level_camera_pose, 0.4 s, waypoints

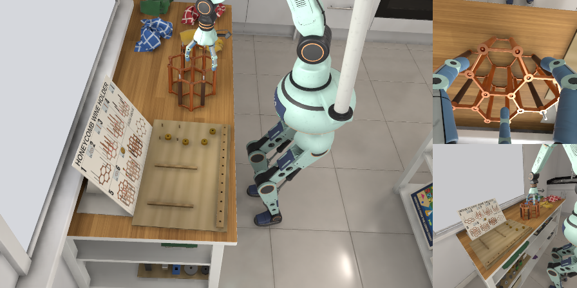R 7 1008 1368, -1 100 1, -44 0 -90, 122, tips 0 -68 147, 60 34 147, -60 35 147. Base. Camera 1189, 4 75 66, 100 -6 0
R502752592499600501456500410122t500500500i500500500m500500500 B500500500

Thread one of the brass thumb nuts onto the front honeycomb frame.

R505747571500600500494500400092t500510499i483491499m517491499
